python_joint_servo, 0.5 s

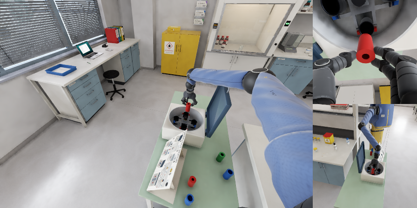R joints 84 39 -106 61 -64 -10 67, 981 -505 248, 19 -20 -96, 68 73 -1, 34, tips 0 -29 176, 15 29 179, -15 25 178. Torso joints 918. Base. Head -11 40. Camera 143 -25 1023, 75 -14 -65, -19 -98 0
arm.servo_j([1.462, 0.680, -1.848, 1.071, -1.125, -0.183, 1.165])
arm.gripper.move(0.034)
arm.move_thumb(0.000, -0.029, 0.176)
arm.move_index(0.015, 0.029, 0.179)
arm.move_middle(-0.015, 0.025, 0.178)
torso.move(0.918)
base.move(0.000, 0.000, 0.000)
head.move(-0.192, 0.698)

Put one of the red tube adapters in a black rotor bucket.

arm.servo_j([1.456, 0.693, -1.839, 1.110, -1.130, -0.191, 1.187])
arm.gripper.move(0.019)
arm.move_thumb(0.000, -0.015, 0.171)
arm.move_index(0.015, 0.015, 0.175)
arm.move_middle(-0.015, 0.015, 0.175)
head.move(-0.190, 0.698)
